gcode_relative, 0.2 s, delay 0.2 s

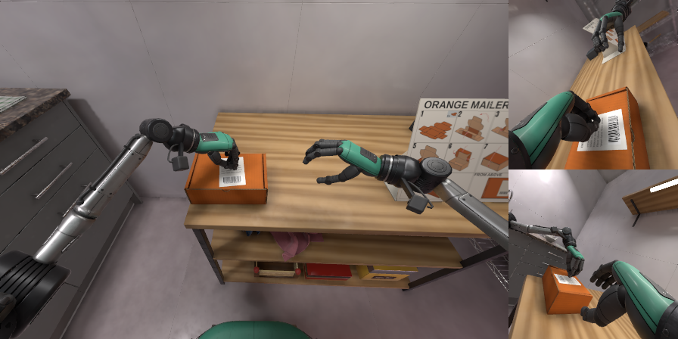R 473 -155 934, 22 69 -69, 40 58 71, 50, tips 15 14 124, 21 79 125, 4 79 125, -12 80 121, -27 82 109. L 533 67 886, 11 -22 -97, -43 87 -24, 0, tips 15 -47 122, 21 -54 126, 4 -49 125, -13 -51 121, -27 -53 109. Base. Head 0 39. Camera 144 0 1286, 68 0 -73, 0 -100 0

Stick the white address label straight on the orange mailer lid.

T1 G91 G1 X0.0 Y0.0 Z0.0 A0.0 B0.0 C0.0 S49.7
T2 G91 G1 X0.3 Y-0.2 Z-7.1
T2 M100 (thumb) -1.6 11.4 3.8
T2 M100 (index) 0.8 -7.4 2.8
T2 M100 (middle) 0.2 -4.1 1.6
